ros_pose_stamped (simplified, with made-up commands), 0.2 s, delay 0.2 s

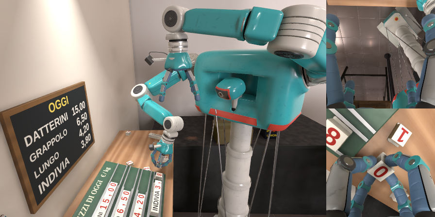R 352 -219 50, 23 -25 -94, -72 -69 0, 22, tips 0 -17 123, 18 0 123, 0 18 123, -18 0 122. L 418 -25 431, 0 0 -100, 0 -100 0, 126, tips 0 73 123, 73 0 123, 0 -73 123, -73 0 123. Base. Camera 846 372 573, -64 -71 -31, -73 68 -4
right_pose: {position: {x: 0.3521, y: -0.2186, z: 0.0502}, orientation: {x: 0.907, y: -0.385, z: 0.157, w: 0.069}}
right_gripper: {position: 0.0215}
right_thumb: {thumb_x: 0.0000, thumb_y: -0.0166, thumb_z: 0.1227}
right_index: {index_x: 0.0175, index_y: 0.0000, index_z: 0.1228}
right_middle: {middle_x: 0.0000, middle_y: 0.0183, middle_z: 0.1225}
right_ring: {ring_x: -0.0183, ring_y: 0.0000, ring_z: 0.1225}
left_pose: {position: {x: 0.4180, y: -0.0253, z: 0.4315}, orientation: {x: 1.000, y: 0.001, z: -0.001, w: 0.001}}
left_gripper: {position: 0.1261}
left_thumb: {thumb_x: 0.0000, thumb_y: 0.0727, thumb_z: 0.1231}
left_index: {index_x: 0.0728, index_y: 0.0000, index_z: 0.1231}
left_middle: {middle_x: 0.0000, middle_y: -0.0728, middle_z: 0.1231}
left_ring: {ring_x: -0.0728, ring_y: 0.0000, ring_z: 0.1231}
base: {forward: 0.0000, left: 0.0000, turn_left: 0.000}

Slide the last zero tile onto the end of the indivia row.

right_pose: {position: {x: 0.3571, y: -0.2032, z: 0.0458}, orientation: {x: 0.905, y: -0.387, z: 0.162, w: 0.073}}
right_gripper: {position: 0.0065}
right_thumb: {thumb_x: 0.0000, thumb_y: -0.0086, thumb_z: 0.1187}
right_index: {index_x: 0.0046, index_y: 0.0000, index_z: 0.1166}
right_middle: {middle_x: 0.0000, middle_y: 0.0055, middle_z: 0.1166}
right_ring: {ring_x: -0.0055, ring_y: 0.0000, ring_z: 0.1166}
left_pose: {position: {x: 0.4183, y: -0.0253, z: 0.4313}, orientation: {x: 1.000, y: 0.001, z: -0.001, w: 0.001}}
